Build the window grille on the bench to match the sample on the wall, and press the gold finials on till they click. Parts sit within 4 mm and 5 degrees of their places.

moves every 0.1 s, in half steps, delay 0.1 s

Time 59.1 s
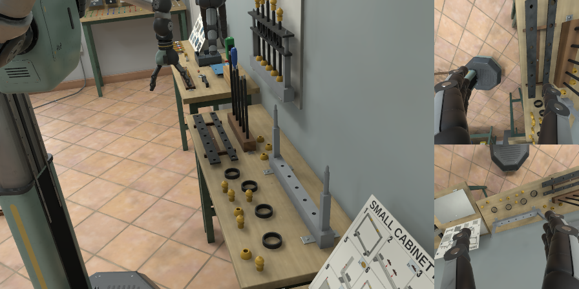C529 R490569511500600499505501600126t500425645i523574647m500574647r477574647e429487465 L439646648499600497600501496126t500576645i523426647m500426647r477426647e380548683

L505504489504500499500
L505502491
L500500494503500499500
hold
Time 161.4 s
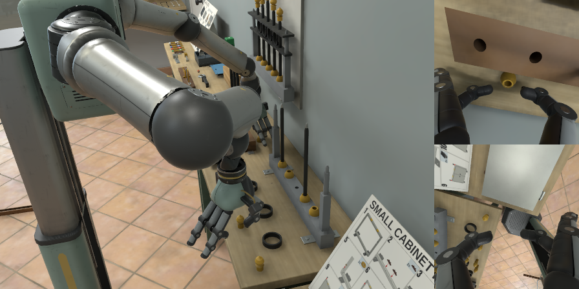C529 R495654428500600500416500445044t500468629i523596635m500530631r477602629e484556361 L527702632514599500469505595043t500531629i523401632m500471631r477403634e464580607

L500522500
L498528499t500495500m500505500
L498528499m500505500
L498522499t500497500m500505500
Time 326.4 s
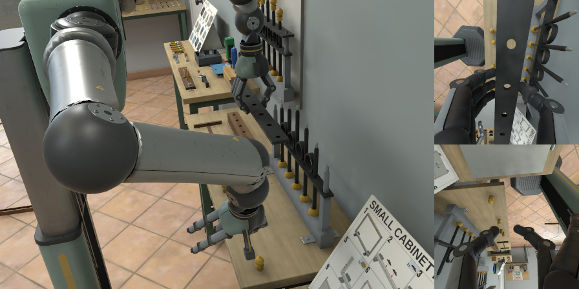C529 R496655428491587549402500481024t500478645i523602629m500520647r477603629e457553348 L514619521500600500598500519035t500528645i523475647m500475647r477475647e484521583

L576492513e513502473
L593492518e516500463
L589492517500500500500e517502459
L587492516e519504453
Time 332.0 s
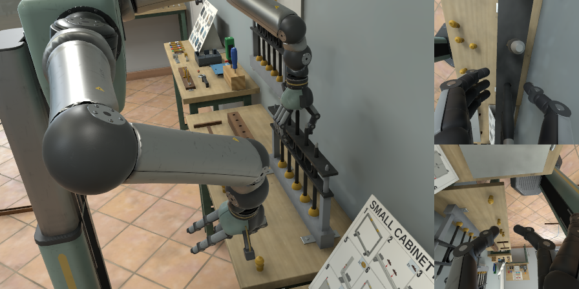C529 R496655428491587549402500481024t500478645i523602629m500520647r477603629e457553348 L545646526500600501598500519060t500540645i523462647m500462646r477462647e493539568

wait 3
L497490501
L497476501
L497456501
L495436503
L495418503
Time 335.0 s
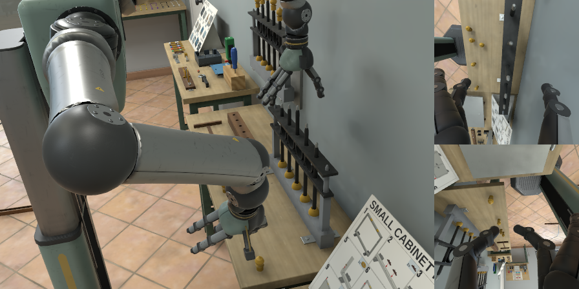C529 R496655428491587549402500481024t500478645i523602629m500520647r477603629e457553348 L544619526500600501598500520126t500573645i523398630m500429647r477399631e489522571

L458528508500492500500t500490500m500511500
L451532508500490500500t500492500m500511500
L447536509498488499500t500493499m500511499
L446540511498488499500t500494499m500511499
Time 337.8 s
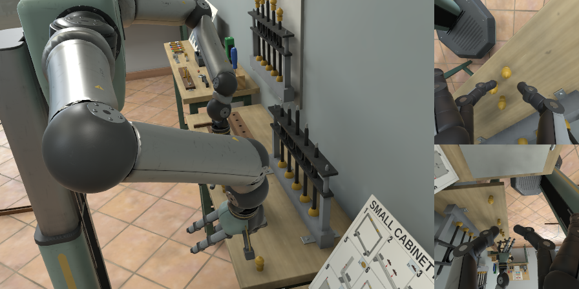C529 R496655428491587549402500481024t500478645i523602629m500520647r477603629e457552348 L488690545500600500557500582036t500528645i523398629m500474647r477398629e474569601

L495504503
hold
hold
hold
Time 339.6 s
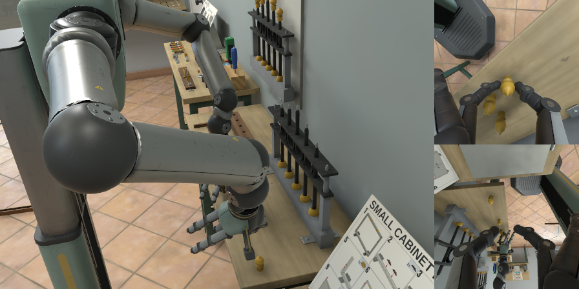C529 R496655428491587549402500481024t500478645i523602629m500520647r477603629e457553348 L487703545500600500556500583021t500522645i523398629m500483647r477398629e472580598

Lt500499500m500503499
Lt500496499i500502502m500509497r500503503
Lt500493497i500506505m500515494r500506505
Lt500492497m500515494r500506505
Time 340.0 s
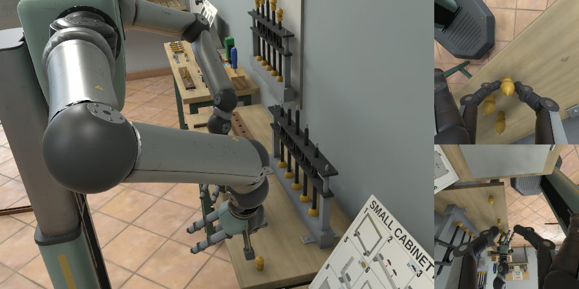C529 R496655428491587549402500481024t500478645i523602629m500520647r477603629e457553348 L487703545500600500556500583019t500521645i523398630m500484646r477398630e472580598

Lt500490497i500506505m500515495r500506505
Li500506505m500514495r500506505
Lt500491497i500506505r500507505
Li500506505
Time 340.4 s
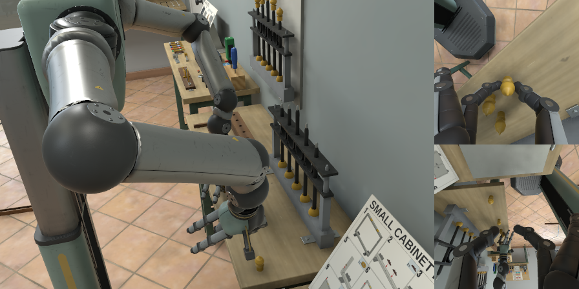C529 R496655428491587549402500481024t500478645i523602629m500520647r477603629e457553348 L487703545500600500556500583017t500520645i523405636m500485646r477406636e472580598

hold
Lr500505503
L497496501r500506503
L497480501
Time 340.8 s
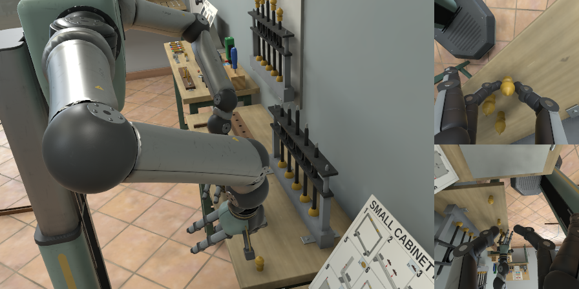C529 R496655428491587549402500481024t500478645i523602629m500520647r477603629e457553348 L487703545500600500556500583017t500520645i523412641m500485646r477412640e472580598

L501458503i500499499r500505503
L511436504r500505503e505458516
L523424507e507448519
L536418513500500500500r500502501e508444515
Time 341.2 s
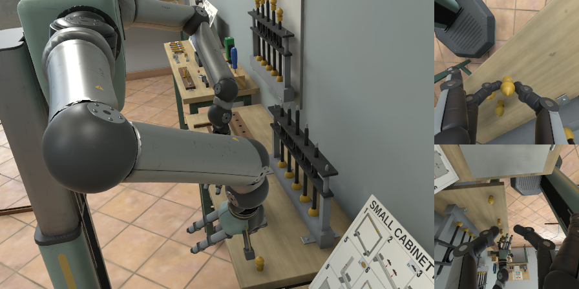C529 R496655428491587549402500481024t500478645i523602629m500520647r477603629e457552348 L489692545500600500556500583017t500520645i523415642m500485646r477418644e472574601

L545416516e509440511
L549416517
L549416517
L550416515
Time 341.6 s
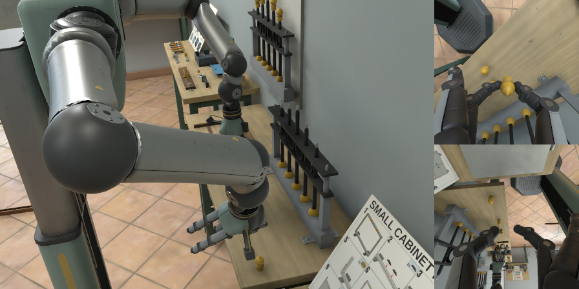C529 R496655428491587549402500481024t500478645i523602629m500520647r477603629e457553348 L500674549500600500556500583017t500520645i523415643m500485646r477420644e474562604

L549416517
L551416518
L550416515e505448497
L550416515e507446492
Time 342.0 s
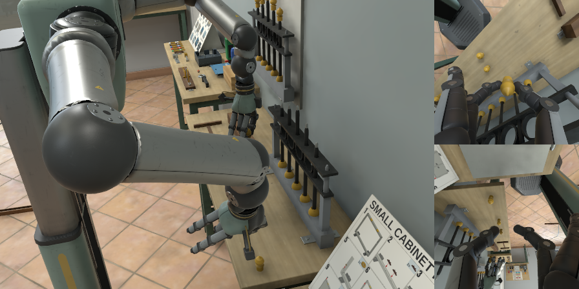C529 R496655428491587549402500481024t500478645i523602629m500520647r477603629e457553348 L511656552500600500556500583017t500520645i523416643m500485646r477420644e473551606

L550416515
L551418518
L555420519e508440480
L564432522e513440471
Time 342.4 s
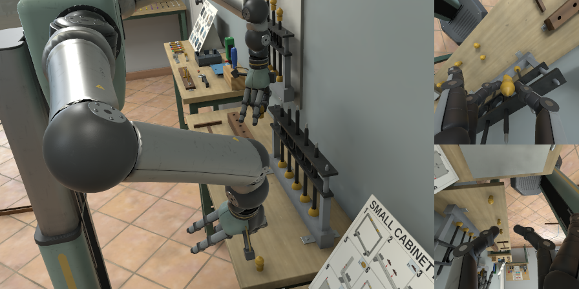C529 R496655428491587549402500481024t500478645i523602629m500520647r477603629e457552348 L523637556500600500556500583017t500520645i523416643m500485646r477419644e474540605

L571446522e519464466
L559462520e520484469
L541476515e516490476
L519490508
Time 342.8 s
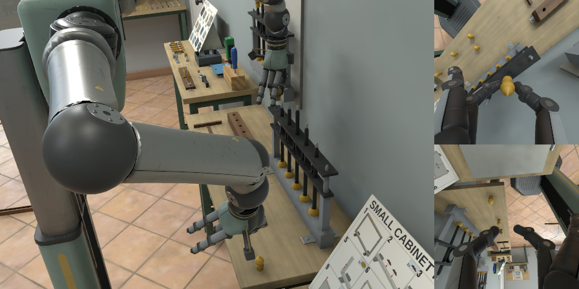C529 R496655428491587549402500481024t500478645i523602629m500520647r477603629e457553348 L537627560500600500556500583017t500520645i523416643m500485646r477419644e477530598

hold
hold
hold
L498508499t500488496i500495497m500519492
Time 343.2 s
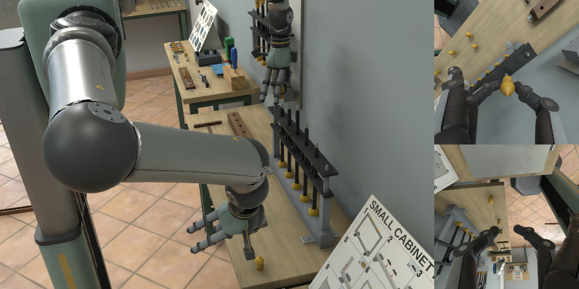C529 R496655428491587549402500481024t500478645i523602629m500520647r477603629e457552348 L538626561500600500556500583017t500520645i523416643m500485646r477419644e478530597

L501516496t500479491i500494496m500532483r500498499
L501518496t500470484m500542471r500499499
L498516499i500497498m500542471
L497512501t500470484m500543471r500501500
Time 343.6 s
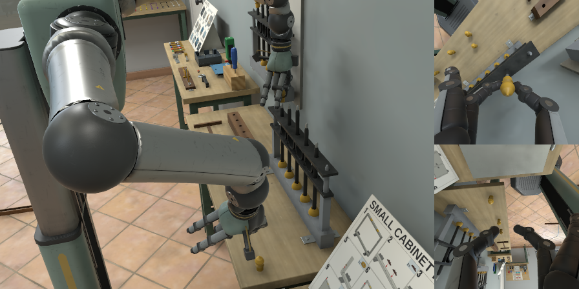C529 R496655428491587549402500481024t500478645i523602629m500520647r477603629e457552348 L539630560500600500556500583015t500519644i523413641m500486646r477419644e480532596

L497510503i500498499r500503501
L497510503t500471485
L497510503
hold
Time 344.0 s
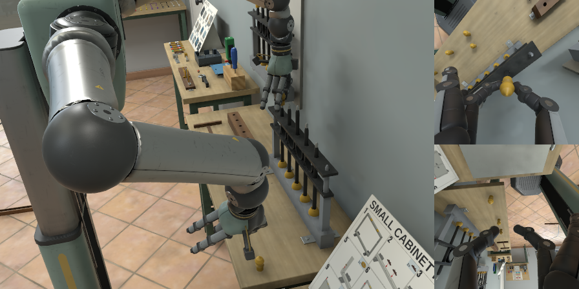C529 R496655428491587549402500481024t500478645i523602629m500520647r477603629e457552348 L539632560500600500556500583015t500518644i523411640m500486646r477421644e480533596

hold
hold
L496506501
L496514501
L497518501
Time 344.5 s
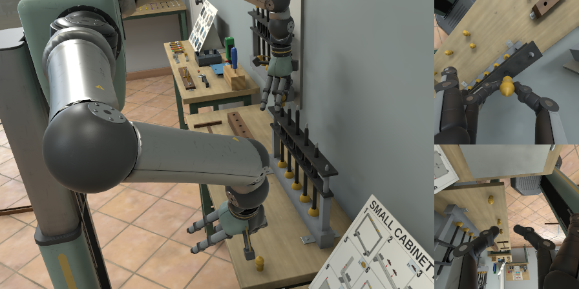C529 R496655428491587549402500481024t500478645i523602629m500520647r477603629e457552348 L539633560500600500556500583015t500518644i523411640m500486646r477421645e480534596

L497518501
L497518503
hold
hold
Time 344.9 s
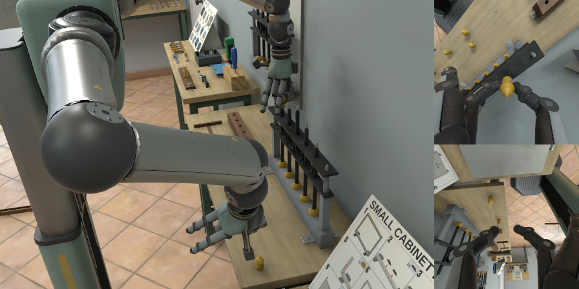C529 R496655428491587549402500481024t500478645i523602629m500520647r477603629e457552348 L539635560501600500556499583014t500518643i523411640m500486646r477421645e480535596

L495508503t500478490m500535480
L495500503t500492497m500513495
L495498503t500501500m500501500
Lm500500501
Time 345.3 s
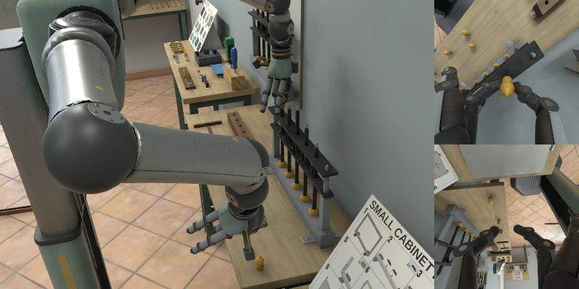C529 R496655428491587549402500481024t500478645i523602629m500520647r477603629e457553348 L539635560500600500556500583015t500519644i523411640m500485646r477421645e480535596

Lm500500499
L496496501t500500499m500500499
L497478501t500502500m500498499
L494458500t500507500i500496497m500492500r500492496
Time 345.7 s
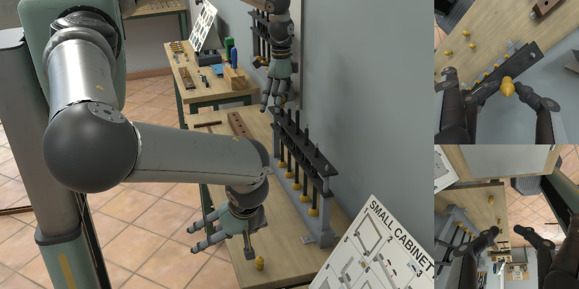C529 R496655428491587549402500481024t500478645i523602629m500520647r477603629e457552348 L539634560500600500556500583020t500521644i523411640m500483646r477421645e480535596

L470448497t500510501i500493495m500489500r500484491
L442452492i500490492m500491500r500483490e472458523
L421478486t500504501m500496500r500485490e469462526
L410510480t500500501r500490492e472488531
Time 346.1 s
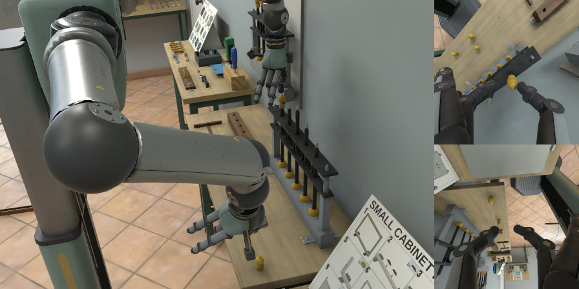C529 R496655428490586549402500481024t500478645i523602629m500520647r477603629e457552348 L533625559500600500556499583037t500529644i523405635m500474646r477409638e476528599

L424550476t500498500i500493494r500493495e492524519
L444578472e509542505
L455592469r500498498e518560497
L459594469i500498498r500499499
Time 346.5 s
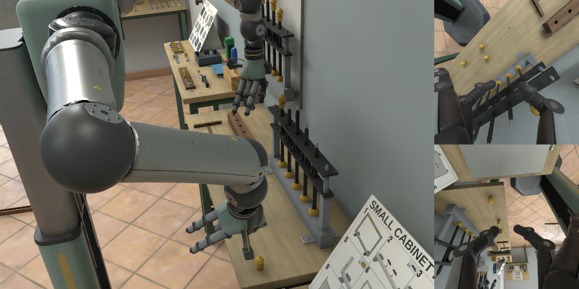C529 R496655428491587549402500481024t500478645i523602629m500520647r477603629e457553348 L517634553500600501556499583038t500529645i523400632m500473646r477399630e473531603

L457590470
L453590469
L453592469i500499499
L456590472
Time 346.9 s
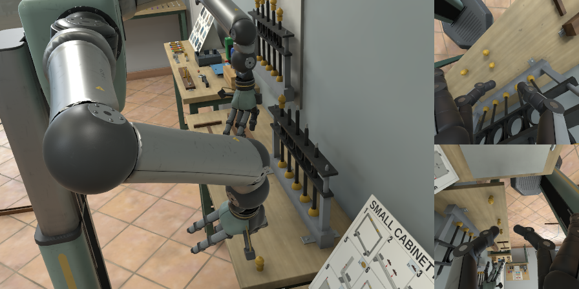C529 R496655428491587549402500481024t500478645i523602629m500520647r477603629e457553348 L508655546500600501556500583038t500528645i523398630m500473646r477398629e478545601

L459592471e514564475
L457592470e513562471
L457590470e509566469
L456588472e505568470
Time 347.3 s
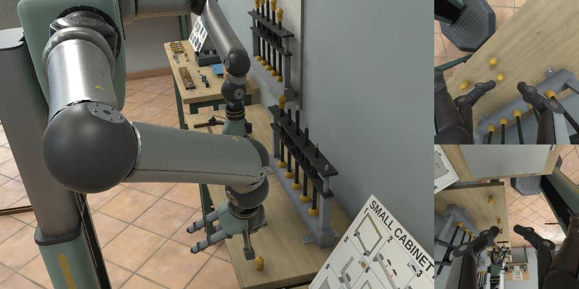C529 R496655428491587549402500481024t500478645i523602629m500520647r477603629e457552348 L499675539500600500556500583038t500528645i523397629m500473646r477398629e481559595

L465570477e501556475
L475548486e499538483
L487522494e500516492
hold
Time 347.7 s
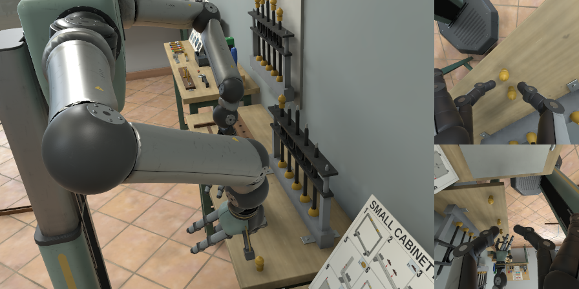C529 R496655428491587549402500481024t500478645i523602629m500520647r477603629e457553348 L492691533500600501556500583038t500528645i523397629m500473646r477398629e482571590

hold
L499498502
hold
hold
L501516498t500497500m500503500
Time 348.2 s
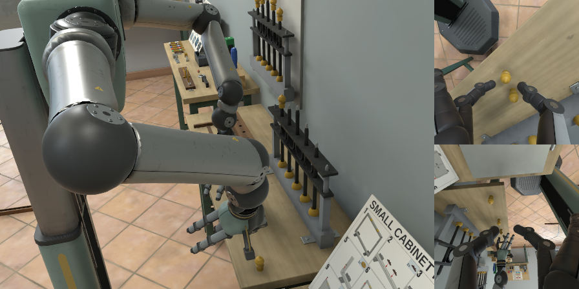C529 R496655428491587549402500481024t500478645i523602629m500520647r477603629e457553348 L492692533500600500556500583038t500528645i523397629m500473646r477398629e482571589

L502534494t500495500m500504500
L500542494m500504500
L501540498t500496500m500504500
L499532502t500496500m500504500
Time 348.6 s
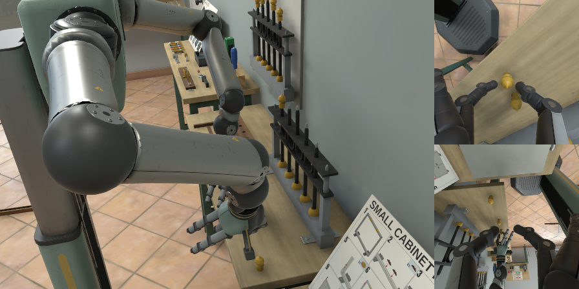C529 R496655428491587549402500481024t500478645i523602629m500520647r477603629e457553348 L493700532500600500556500583029t500524645i523397629m500477646r477398629e482577586

L497520501t500496500m500504500
Lt500496500m500504500e493512502
L497500501t500496500m500504500
Lt500496500m500504500
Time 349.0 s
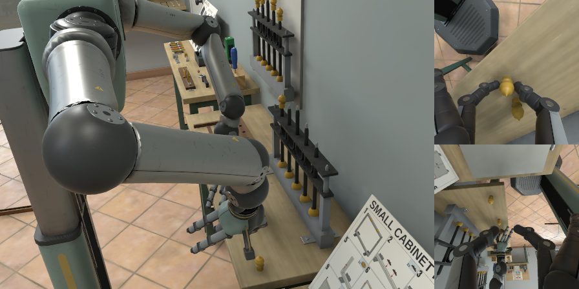C529 R496655428491587549402500481024t500478645i523602629m500520647r477603629e457553348 L493703532500600500556500583022t500520645i523397629m500481646r477398629e481580586

Lt500501500m500501500
Lt500497499i500501501m500505498r500501501
Lt500494497i500506505m500510496r500505504
Lt500490497m500514495r500506505
